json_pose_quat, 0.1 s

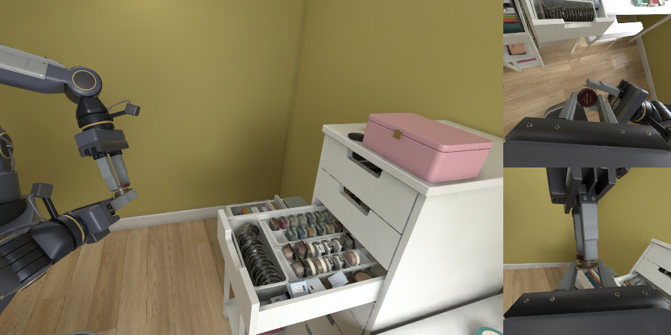R 417 -50 1038, 61 79 -5, 72 -52 47, 37. L 409 -35 1067, 24 -44 -87, -38 -86 33, 37. Camera 507 -631 1393, 30 84 -45, 95 -31 7
{"right": {"position": [0.417, -0.050, 1.038], "rotation": [0.146, -0.554, -0.468, -0.672], "gripper": 0.037}, "left": {"position": [0.409, -0.035, 1.067], "rotation": [0.201, 0.952, -0.164, 0.161], "gripper": 0.037}}

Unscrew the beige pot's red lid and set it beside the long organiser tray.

{"right": {"rotation": [0.147, -0.553, -0.468, -0.674], "gripper": 0.028}, "left": {"position": [0.406, -0.031, 1.075], "rotation": [0.201, 0.952, -0.166, 0.161], "gripper": 0.000}}
